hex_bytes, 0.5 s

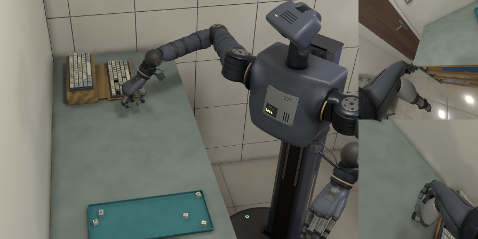R -181 1227 1700, 0 100 0, -88 0 -48, 8, tips 18 30 106, 18 64 108, 6 43 74, -10 40 66, -21 39 59. L 380 1061 922, 0 100 0, 68 0 74, 96, tips 15 12 123, 21 -106 124, 4 -106 125, -13 -107 122, -28 -104 102. Base. Camera 1284, 0 61 80, 100 -1 0

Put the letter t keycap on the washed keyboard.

DFE9028077EB7F062CE92800800800800800800800800800800800800800800800800800800800800800000800800800800800800800800800800800800800800800800800800
